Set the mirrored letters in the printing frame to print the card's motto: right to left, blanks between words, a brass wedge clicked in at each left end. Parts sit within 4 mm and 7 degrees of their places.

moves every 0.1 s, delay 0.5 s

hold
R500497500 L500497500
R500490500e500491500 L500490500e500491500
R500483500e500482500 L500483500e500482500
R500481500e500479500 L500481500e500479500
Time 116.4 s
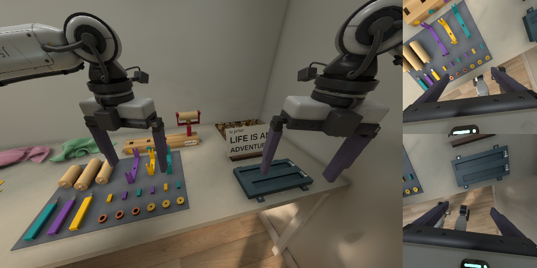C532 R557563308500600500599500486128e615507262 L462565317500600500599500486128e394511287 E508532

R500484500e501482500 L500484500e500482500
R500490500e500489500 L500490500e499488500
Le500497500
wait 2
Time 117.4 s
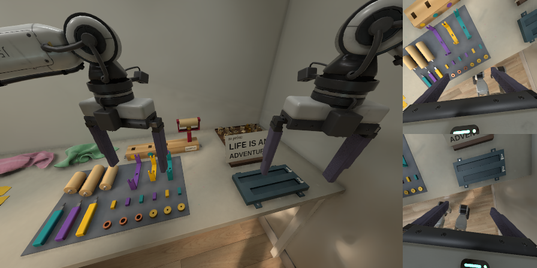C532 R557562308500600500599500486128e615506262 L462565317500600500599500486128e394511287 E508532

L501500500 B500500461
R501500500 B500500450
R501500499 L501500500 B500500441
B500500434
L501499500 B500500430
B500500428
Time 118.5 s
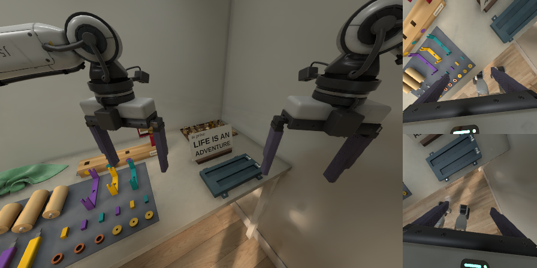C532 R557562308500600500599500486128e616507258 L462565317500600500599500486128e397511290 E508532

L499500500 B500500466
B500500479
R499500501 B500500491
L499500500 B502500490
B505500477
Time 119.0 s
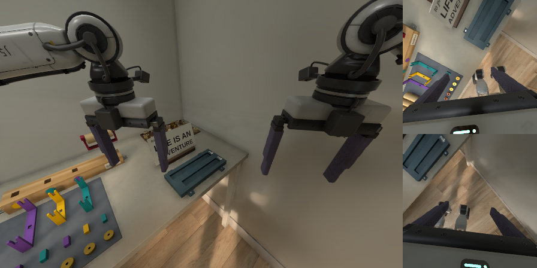C532 R557562308500600500599500486128e616507259 L462565317500600500599500486128e396510289 E508532

R501500500 B509500459
B512499446
R501500500 B513499438
L501500500 B514499436
L501500500 B513499439
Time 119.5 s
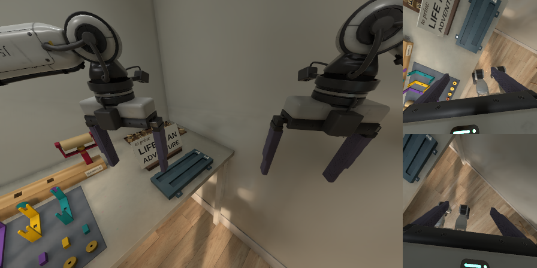C532 R557562308500600500599500486128e615507262 L462565318500600500599500486128e395511287 E508532

B511500446
B509500458
L499500499 B506500474
hold
R499500500 L498500499
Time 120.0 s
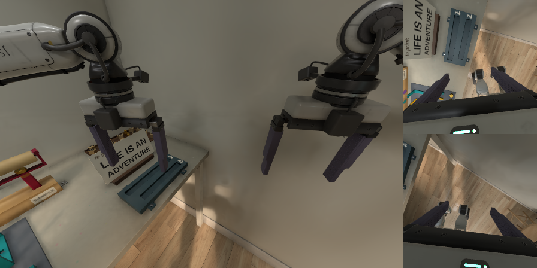C532 R557562308500600500599500486128e615507262 L462565318500600500599500486128e395511287 E508532

hold
hold
hold
hold
hold
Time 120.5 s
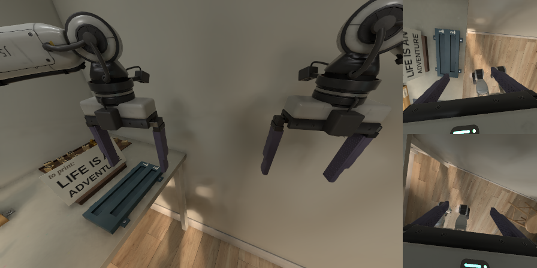C532 R557562308500600500599500486128e615506261 L462565317500600500599500486128e395511287 E508532

E510501
E535502
E568504
E597505
E610506
E604506
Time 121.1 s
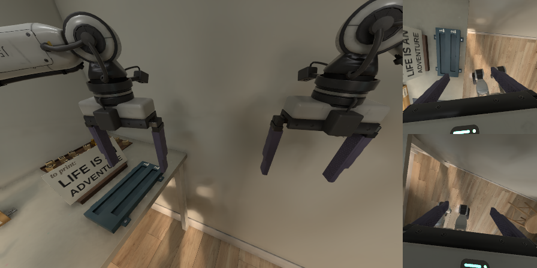C532 R557562308500600500599500486128e615506262 L462565317500600500599500486128e394511287 E508532

E579505
hold
hold
hold
hold
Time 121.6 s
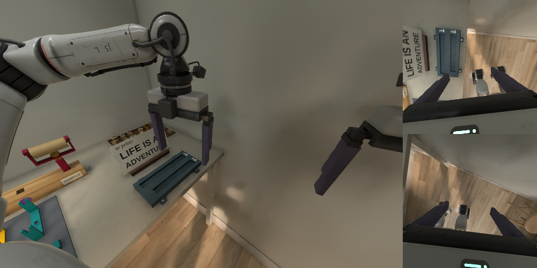C533 R578562289500600500590500457128e619506227 L490565326500600500590500457128e416510317 E526533

hold
hold
hold
R492500492 L492500511500497500500
R483500482 L483501523500494500500
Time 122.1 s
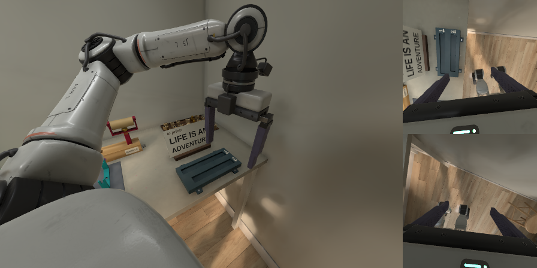C534 R592562261500600500571500429128e611506189 L522564325500600500571500429128e449510341 E545534

R474500473 L473501534500491500500
R469500466e498498476 L468501542500488500500
R468500462e496497474 L465501545500487500500
R469500462e496498475 L465501546500487500500
R476500470 L465501546501487501500
R484499480 L465502546501487501500
R492500490 L465502547501488501500e483508495
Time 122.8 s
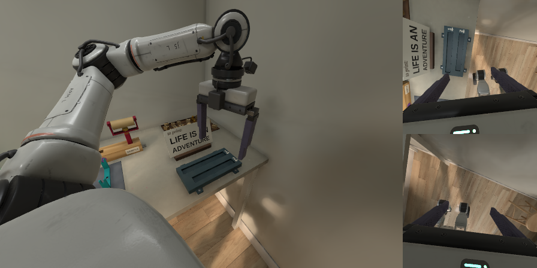C534 R586562253500600500571500429128e611506183 L515564334500600500576500435128e442514342 E545534

R497500497 L465501547501488501500
L466500547501487500500
L465501547501487500500
L465501547501487501500
L465501547501487501500
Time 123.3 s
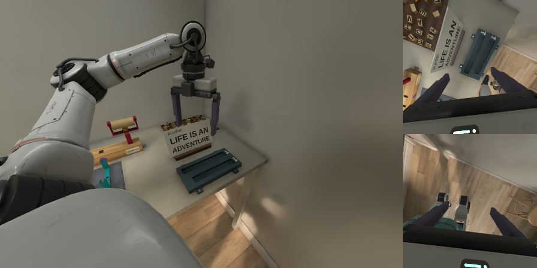C534 R572562236500600500571500429128e609505172 L495565360500600499590499457128e427523340 E545534

L466501546501488500500
L468501544501488500500e513491503
L476503535502491501500
L484503523502494501500
L492502512
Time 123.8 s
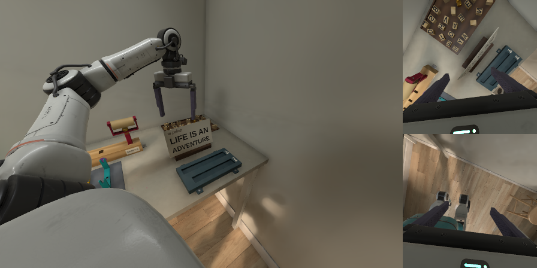C534 R571562235500600500571500429128e609505171 L475566385500600499598499480128e423526339 E545534

hold
hold
hold
B501500500
B509500500
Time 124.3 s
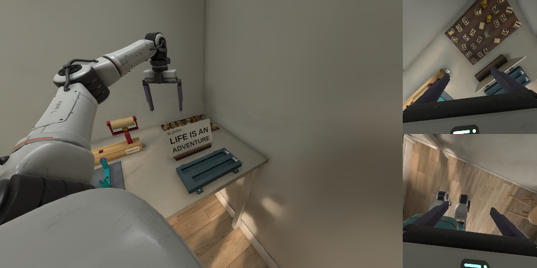C534 R571562235500600500571500429128e609505171 L460568405501600499600499499128e429523341 E545534

B523500500
L502501502 B537500501
B548500501
B554500501
B553500500
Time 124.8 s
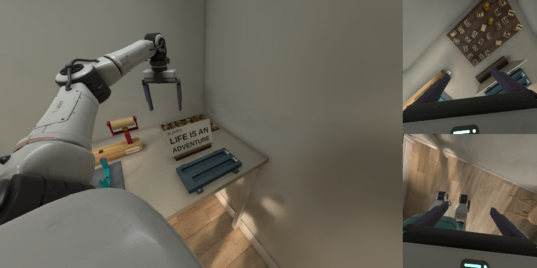C534 R571562235500600500571500429128e609505171 L459568406500600500600500499128e430523341 E545534

B545500500
B534500500
B519500501
hold
hold
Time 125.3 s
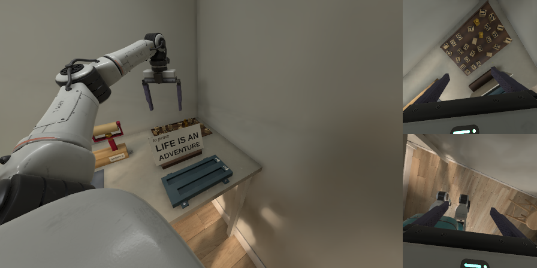C534 R571562235500600500571500429128e609505171 L460567406500600500600500499128e430523341 E545534

hold
hold
hold
hold
L489508504502496500460
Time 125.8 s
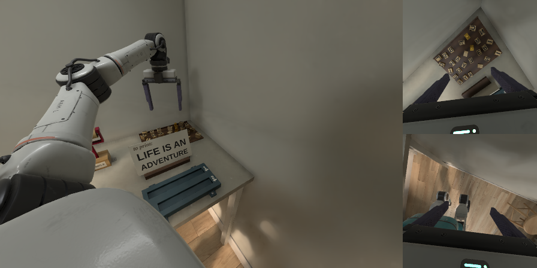C534 R571562235499600499571500429128e609505171 L459568406500600500600500499128e430523341 E545534

L478518509504492500460
L466527513505489500460
L458532515506486501500
L454535516507485501460
L454535517508485502460
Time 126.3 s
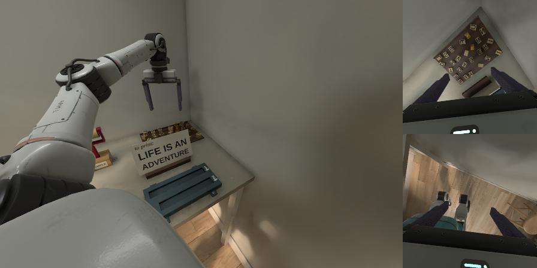C534 R571562235500600500571500429128e609505171 L460568406500600500600500499128e430523341 E545534

L454535517507485502460
L457534515507486502469
L467528511505489502500
L480520507503493502500
L492511504502497501500
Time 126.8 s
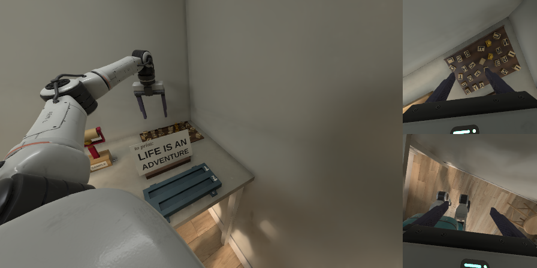C534 R571562235500600500571500429128e609505171 L440583413498600510598500522084e418532337 E545534

L498505501
hold
L500500500
hold
hold
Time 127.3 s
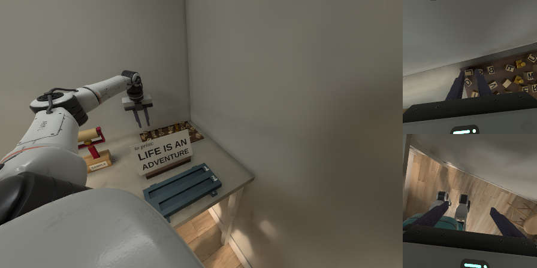C534 R571562235500600500571500429128e609505171 L420599420491598519590500543033e412538334 E545534

L499500497500499500500
L498499495
L498500497
L499501499
hold
hold
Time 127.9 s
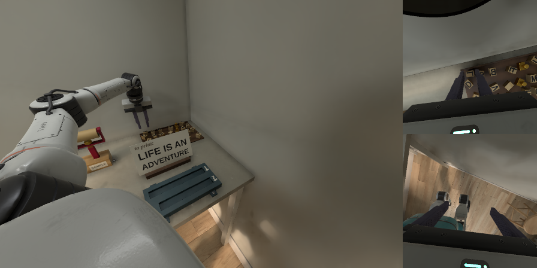C534 R571562235500600500571500429128e609505171 L420600421491598519590500544033e412538334 E545534

hold
L500511499
L500522499500501501500
L500524499
L501520500
L499516500
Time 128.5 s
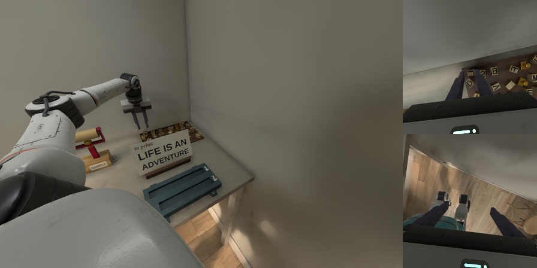C534 R571562235500600500571500429128e609505171 L419600419491598519589500545033e410539333 E545534

L495517499499500501467
hold
hold
L496505499
hold
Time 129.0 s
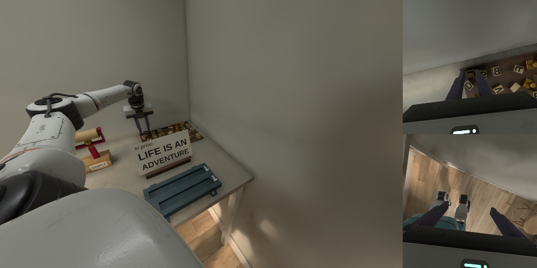C534 R571562235500600500571500429128e609505172 L420608420491597521590499544033e409540333 E545534

hold
hold
hold
L500500501500500499511
hold
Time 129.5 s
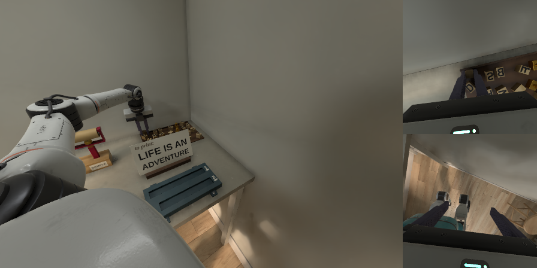C534 R571562235500600500571500429128e609505171 L419612419491598520590500544022e409541332 E545534

L500500500500500500500
hold
hold
hold
L500499500
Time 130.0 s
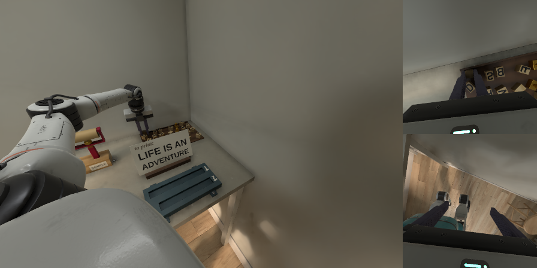C534 R571562235500600500571500429128e609505171 L419612419491598520590500544022e409541332 E545534

L500489500
L500479500
L501474500
L500476500
L500486500
hold
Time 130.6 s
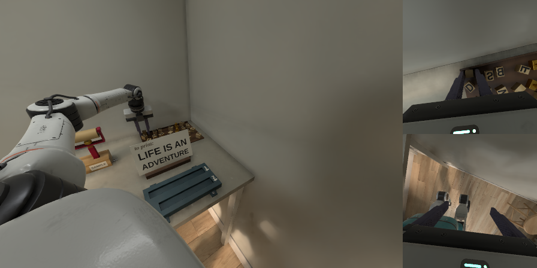C534 R571562235500600500571500429128e609505171 L419611419490598520590500544033e409541332 E545534

L500501500
hold
hold
hold
L497510501500497500500
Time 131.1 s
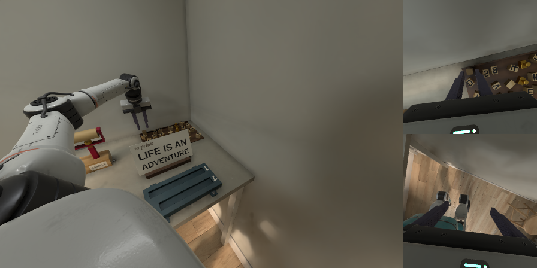C534 R571562235500600500571500429128e609505171 L419600419491598520590500544033e409540332 E545534

L494518501500495500500
L496520501
L499518501
L500513500
L500508500500500500467
hold
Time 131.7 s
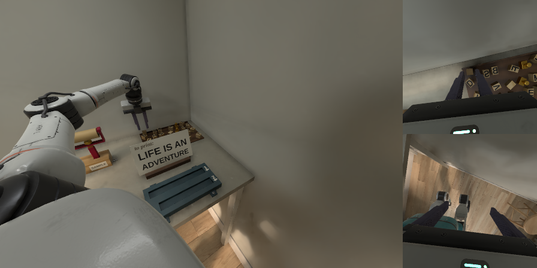C534 R571562235500600500571500429128e609505171 L419602419490598519589500545033e409540332 E545534

hold
hold
hold
hold
L500486500
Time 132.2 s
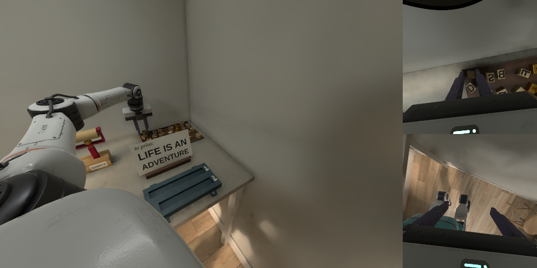C534 R571562235500600500571500429128e609505171 L417611419489598519588500548033e410541333 E545534

L502471498500501500500
L515464490500507500500
L530463481500513500500
L539466474499515501500
L543471470499515500500
L546475469499516500500
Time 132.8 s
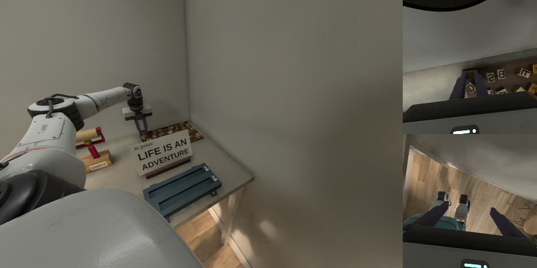C534 R571562235500600500571500429128e609505171 L418609419490598519588500548022e410541332 E545534

L546476469499516500500
L547475469499516500500
L547475468499516499500
L547476468498516499500
L548478468498517500500
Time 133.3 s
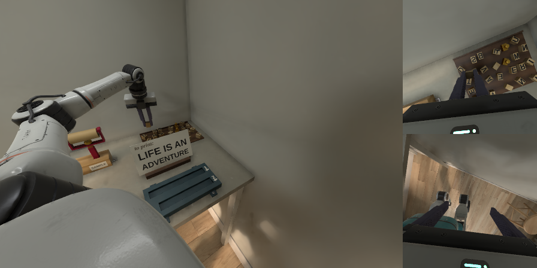C534 R571562235500600500571500429128e609505171 L434589408494597522596500527022e405541329 E545534

L549481467499517500500
L550486467499516500500e515485509
L550494466499516500500
L550501466499516499500
L549513467499516499500
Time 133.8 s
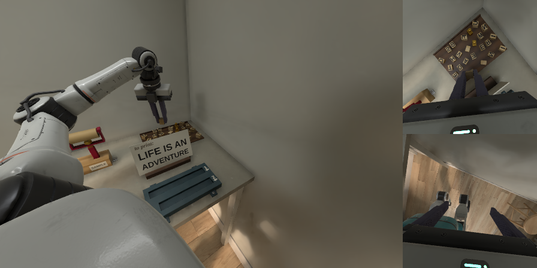C534 R571562235500600500571500429128e609505171 L459575391501597522600500497022e407539330 E545534

L547522468499516499500
L544530470499516499500
L543534471500516499500e520496509
L541536472500516499500
L541536472499516499500
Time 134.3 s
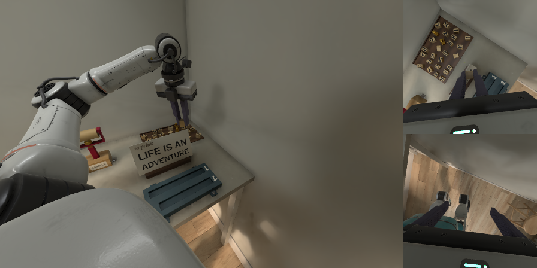C534 R571562235500600500571500429128e609505171 L487570373507598521594501466022e416532336 E545534

L540537473499516499500
L537536475500515499500
L527532481500511499500
L516525489500507499500e515502503
L507515495e508500501
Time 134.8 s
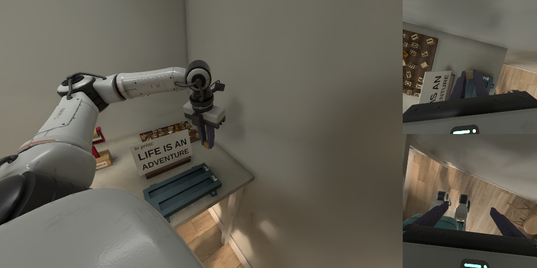C534 R571562235500600500571500429128e609505171 L511586356513598518579501439022e428529342 E545534

L502505499e501503501
Le500501500
hold
hold
hold
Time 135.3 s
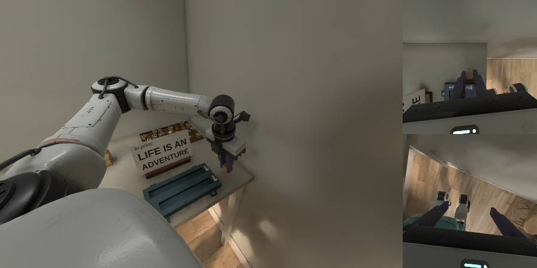C534 R571561235500600500571500429128e609505171 L528603344517598514563500422022e443531346 E545534

hold
L499508503500509500500
L497515505500516500500
L497516504500514500500
L499513501500509500500
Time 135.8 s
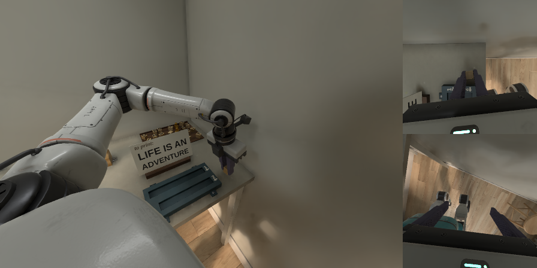C534 R571561235500600500571500429128e609505171 L528605344517598514563500422022e443531347 E545534

L500509499500505500500
L500505500
L500502500
hold
hold
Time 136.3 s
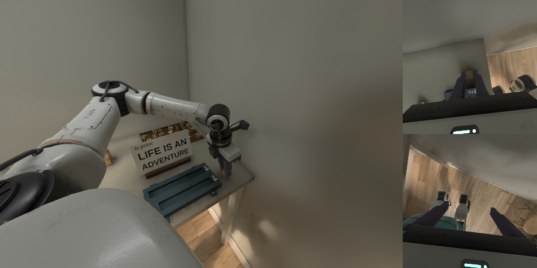C534 R571561235500600500571500429128e609505171 L528610346519598510548500412022e441534346 E545534

hold
L500501500500500500510
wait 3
L501498500
L500486500
L500475500500498499500
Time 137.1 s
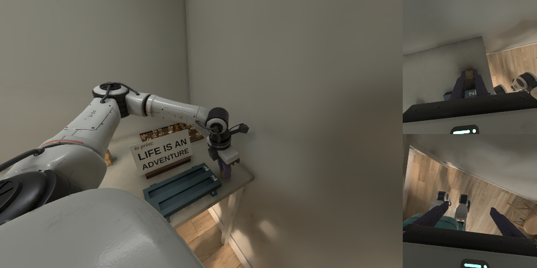C534 R571561235500600500571500429128e609505171 L528612346520598510544500410022e441535347 E545534

L501478501502487496500
L502487503505475493500
L502491504507469492500
L501493503508468492500
L502494502509468493500e522492503
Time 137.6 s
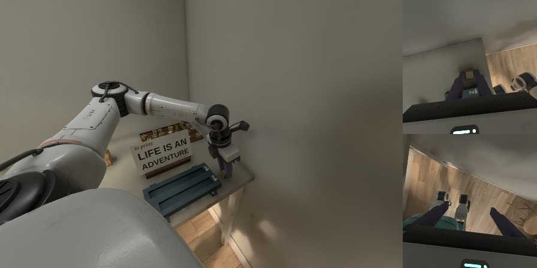C534 R571561235500600500571500429128e609505171 L528608345520598510545500411032e440534346 E545534

L502496502510468494500
L502497501511467496500
L501499500511467497500
L500500500511468498500
L499501499511468500500e556493492
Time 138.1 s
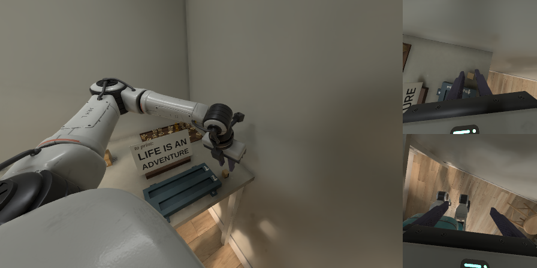C534 R571561235500600500571500429128e609505171 L528602347522592532582500443032e441532346 E545534

L498502497511468501500e558484485
L498501497511470502500e554481480
L498503498509477502500e542487481
L499505499505485501500e526491486
L499504500502493501500e514493491
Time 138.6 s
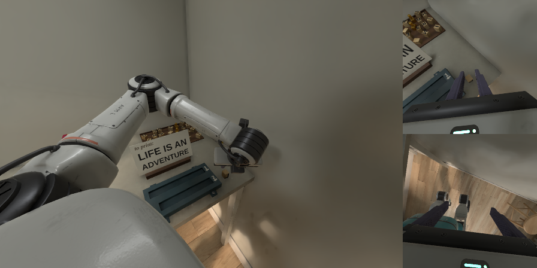C534 R571562235500600500571500429128e609505171 L529601347502582557600500496032e465530347 E545534

L500502500e505494496
Le500496499
L500501500
hold
hold
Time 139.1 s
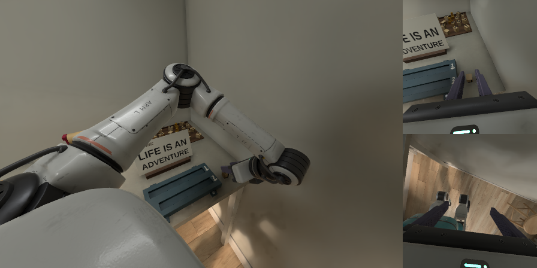C534 R571562235500600500571500429128e609505171 L528603346469571563590500544032e490522338 E545534

L498508499
L496516498
L497518499
L499516500
L500512500
L500507500500500499468
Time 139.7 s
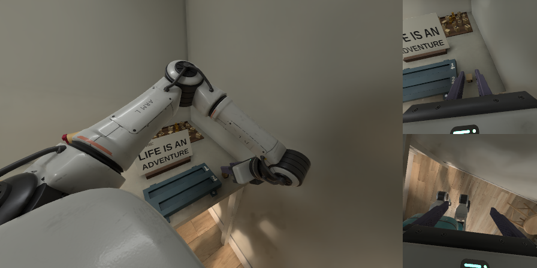C534 R571562235500600500571500429128e609505171 L528603346468571563590500545032e492521337 E545534

L500503500
hold
hold
L500500500
hold
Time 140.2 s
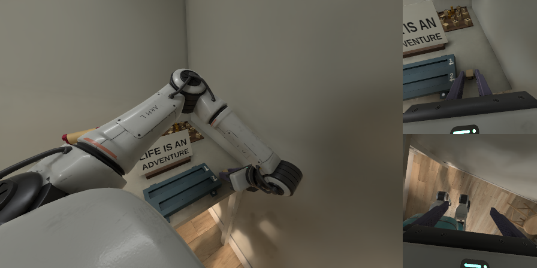C534 R571562235500600500571500429128e609505171 L527611346468571563590500544032e493526338 E545534

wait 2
L500488500
L500478500498498499500
L499482497489491494500
L498493495479485488500
L498498496476482484500
